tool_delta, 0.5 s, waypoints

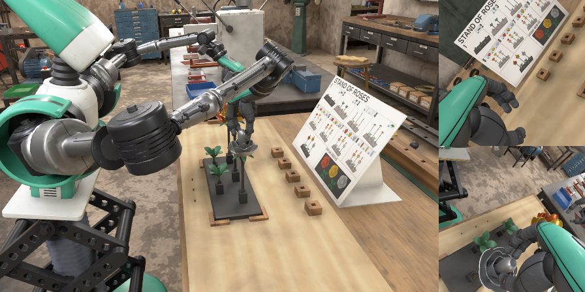R 43 354 798, 2 100 0, -54 1 84, 29, tips 15 25 124, 24 69 126, 6 69 125, -10 40 66, -21 39 59. L 42 382 1228, 0 100 0, -96 0 29, 30, tips 15 -24 124, 23 -69 125, 6 -69 125, -10 -40 66, -21 -39 60. Base. Camera 598, -2 44 90, 100 4 0

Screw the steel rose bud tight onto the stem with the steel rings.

R500501501499501468501t500500500m500499500r500500500l499500500 L500500500500500500501t500500500i500501499m500500500r500500500l500500500 B500500500
